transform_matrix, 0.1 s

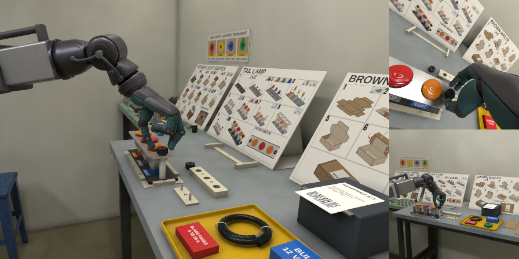R 712 -81 95, 0 -1 -100, 100 6 0, 29, tips 15 26 122, 24 69 123, 6 69 123, -8 30 76, -18 31 68. Base. Camera 727 -732 282, 9 97 -23, 100 -9 3
matrix: -0.062 0.998 -0.001 0.712 0.998 0.062 -0.013 -0.081 -0.013 -0.002 -1.000 0.095; gripper: 0.029; thumb: 0.015 0.026 0.122; index: 0.024 0.069 0.123; middle: 0.006 0.069 0.123; ring: -0.008 0.030 0.076; little: -0.018 0.031 0.068
base: 0.000 0.000 0.000

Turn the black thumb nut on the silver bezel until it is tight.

matrix: -0.493 0.870 0.000 0.712 0.870 0.493 -0.001 -0.082 -0.001 0.000 -1.000 0.092; thumb: 0.015 0.025 0.122; ring: -0.008 0.031 0.077; little: -0.018 0.032 0.070
